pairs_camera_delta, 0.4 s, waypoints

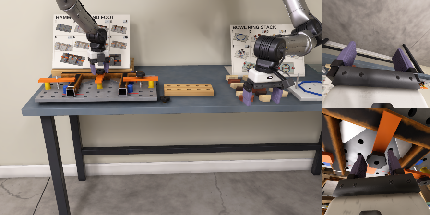R -302 -182 1493, -1 90 44, 87 -21 45, 54. L 333 -27 1007, 0 90 44, -98 9 -18, 94. Base. Camera 593, 0 -90 -44

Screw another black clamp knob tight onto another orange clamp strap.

R: position x=-1 y=-1 z=+2 rotation rx=+0.1 ry=-2.0 rz=-1.0 grip=+1 | L: position x=+0 y=+0 z=+0 | base forward=+0 left=+0 turn_left=+0.0
